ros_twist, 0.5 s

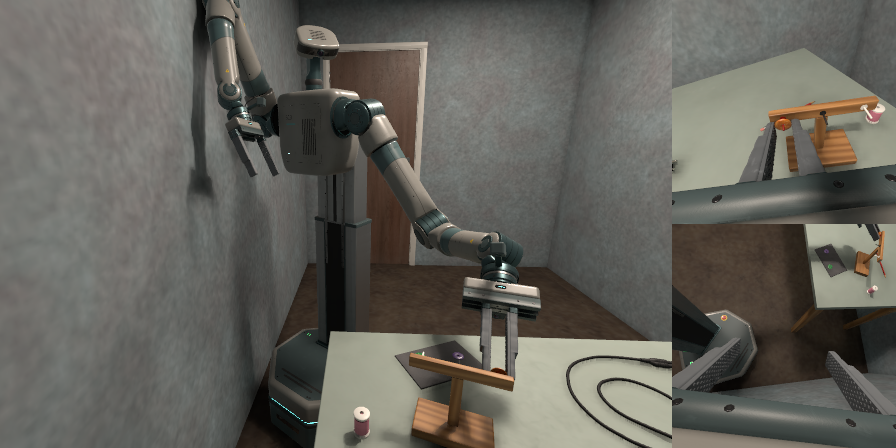R 358 61 391, -7 46 -89, 92 36 11, 128. L 500 794 122, 83 23 -51, 27 -96 0, 24. Camera 1018 867 503, -75 -60 -27, -62 78 -1

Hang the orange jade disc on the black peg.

right_twist: {linear: {x: 0.000, y: 0.000, z: 0.000}, angular: {x: 0.00, y: 0.00, z: 0.00}}
right_gripper: {position: 0.128}
left_twist: {linear: {x: -0.028, y: -0.008, z: 0.001}, angular: {x: 0.00, y: 0.00, z: 0.00}}
left_gripper: {position: 0.021}
